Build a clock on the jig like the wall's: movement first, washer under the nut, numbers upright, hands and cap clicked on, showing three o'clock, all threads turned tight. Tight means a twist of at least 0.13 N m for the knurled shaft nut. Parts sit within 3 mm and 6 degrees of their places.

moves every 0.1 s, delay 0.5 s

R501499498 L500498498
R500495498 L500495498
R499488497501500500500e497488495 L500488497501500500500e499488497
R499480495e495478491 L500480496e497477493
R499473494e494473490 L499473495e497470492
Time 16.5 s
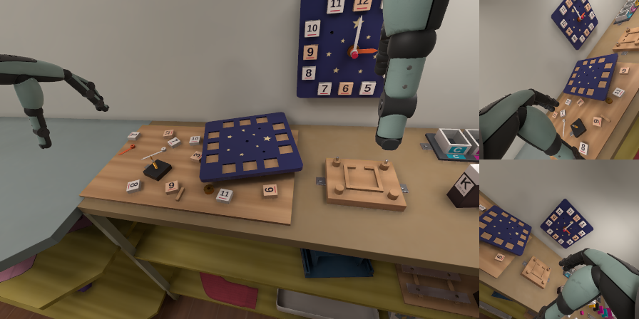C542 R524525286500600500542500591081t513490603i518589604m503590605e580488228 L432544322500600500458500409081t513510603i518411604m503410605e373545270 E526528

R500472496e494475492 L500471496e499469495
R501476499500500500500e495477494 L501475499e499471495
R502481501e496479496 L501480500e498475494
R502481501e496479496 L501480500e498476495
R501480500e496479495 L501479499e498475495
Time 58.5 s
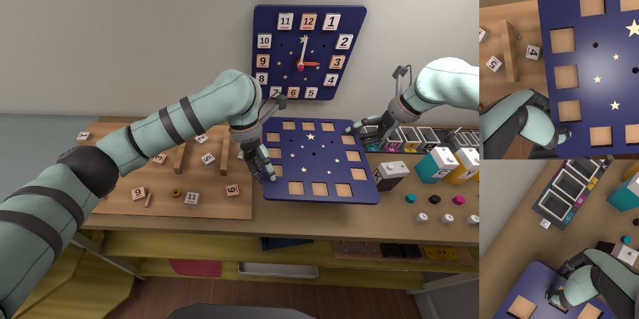C552 R571612351418553522551585485010t512526604i517549605m503548605e614542276 L517612317554552434534415460010t513471604i517448604m503450605e436582300 E503544

hold
hold
hold
R497497498 L497498498
hold
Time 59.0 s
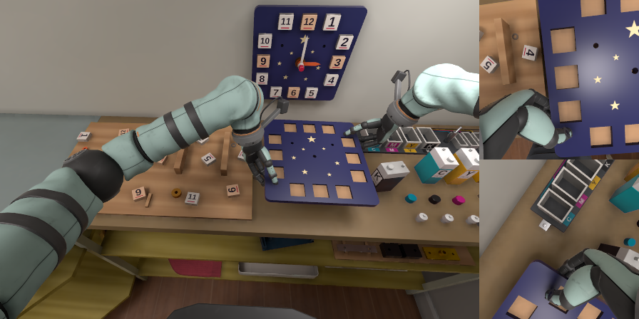C552 R573614351418553522551585485010t512526604i517549605m503548605e615544277 L518614317554552434534415460010t513471604i517448604m503450605e437583300 E503544

L498498499
hold
hold
R499500499498500498500 L499500499499501499500
R499502499497500497500 L499503500498501499500
R498502499498500497500 L499503500498500499500
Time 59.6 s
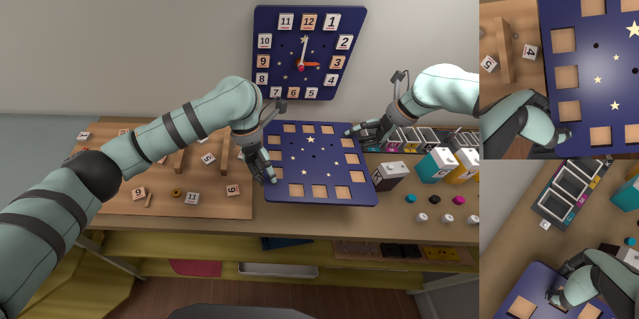C552 R572614351418553522551585485010t512526604i517549605m503548605e614543277 L517614317554552434533414460010t513471604i517448604m503450605e437583300 E503544

R498502499 L499502499
R499503499 L499502498
R499504499 L499504498
R499505498 L499506499
R499506498 L499507499
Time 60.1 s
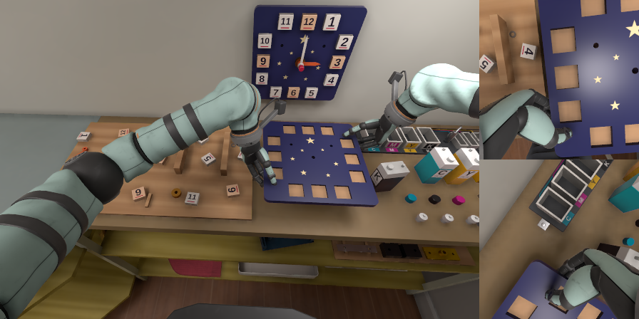C552 R572615351419555521552583483010t512526604i517549605m503548605e614544278 L517615317555549432532413462010t513471604i517448604m503450605e437584299 E503544

R498506499 L499506499
R498505499 L499505499
hold
R499499498 L499499499
hold
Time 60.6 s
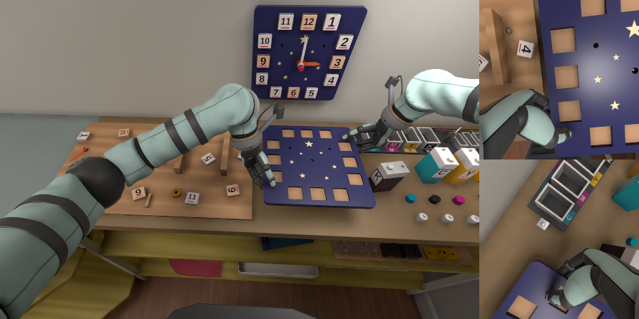C552 R572619351419555521553583483010t512526604i517549605m503548605e613545279 L517618317555549432532413463010t513471604i517448604m503450605e437586298 E503544

hold
hold
R499498500 L499498500
R499499500 L499499500501500501500
R499501499 L499500500
R499502499 L499502499
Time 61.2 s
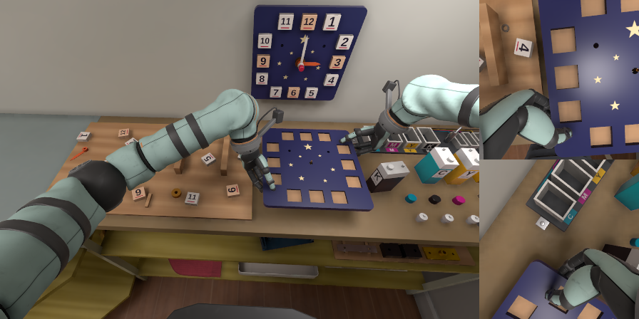C552 R572621351419556521553583483010t512526604i517549605m503548605e613547279 L517621317555549432532413463010t513471604i517448604m503450605e438588298 E503544

R499502499 L499502498e504506496
R499502499 L499502499e505505496
R499502498 L499503499e503503498
R499503498 L499503499e502502499
R499503499 L499503499e502502499
R499502499 L499502499e502501499
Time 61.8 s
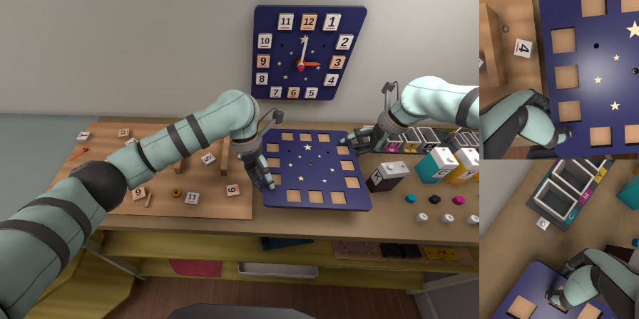C552 R572622351419555521553583483010t512526604i517549605m503548605e612548279 L517622318555549432532413463010t513471604i517448604m503450605e438588297 E503544

R499502498t503514496m500496499 L499502499
R499503498 L499503499
R498503499 L499503499
R498502499 L499502499
R499500499
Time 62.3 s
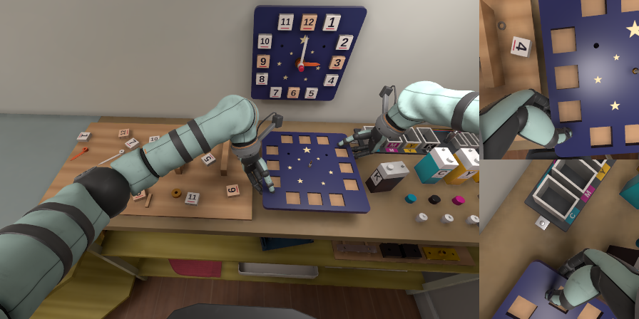C552 R572625352419555521553583483010t512526604i517549605m503548605e612549280 L517625318555549432532413463010t513471604i517448604m503450605e439591296 E503544

Lt501492497m501509495
hold
hold
R499498499500500500500t501507498i500495499m500498499 L499499499t500495499i500501500m500504498
Rt500501500i500499500m500500501 Lt500499500i500499500m499500500
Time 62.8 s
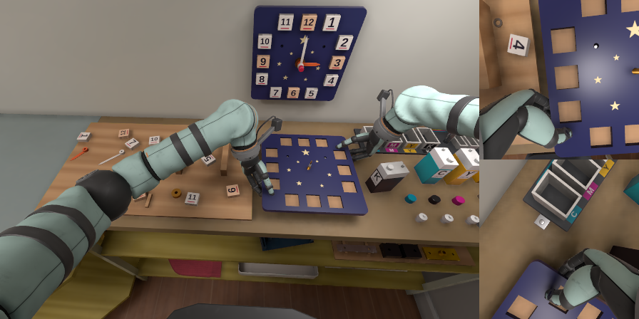C552 R572628351419555521553583483010t512526604i517549605m503548606e611551280 L517627318555549432532413463010t513471604i517448604m503450605e439592295 E503544

Rt500499500i500501500m500501500 Lt500501500m499499500
Rt500498500i500501500m500502500 Lt500501500i500498500m500498500
Ri500502499m500503499 Lt500502500i500498500m500498500
Rt500497500i500503500m500503500 Lt500503500i500497500m500497500
Rt501492500i500510500m500511500 Lt500509500i500491500m500491500
Rt501491500i500509500
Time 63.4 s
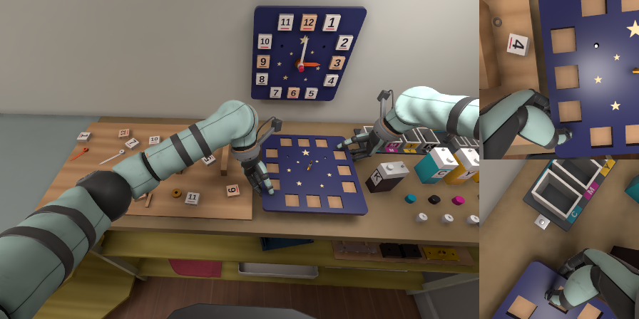C552 R572628352419555521552584483012t512525605i518550606m503549606e612551280 L517627318555549433532413463012t513472604i517447605m504450605e439592295 E503544

Rt501495500 L499498499500500499500i500495501
Rt500500499 Li500500501
Rt500502500m501501499
hold
hold
hold
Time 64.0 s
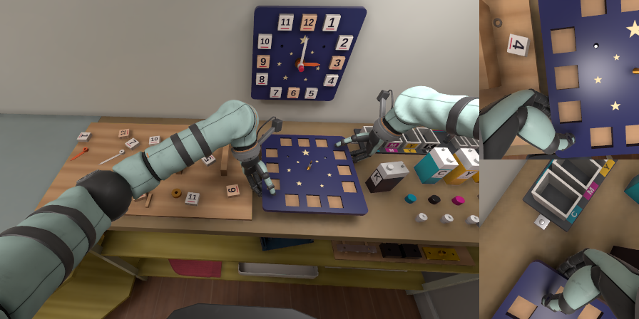C552 R572628352419555521553583483030t513516605i518559605m503559606e611551281 L517627318555550433532413462029t512481604i517438605m504441605e439592296 E503544

hold
R500498498 L498498499
R504497498 L494497499
R509497499 L489497499
R512496498 L486497499
R514496498 L484496500
R513491498 L485492500
R508484499 L490485499
R502477499 L496478499
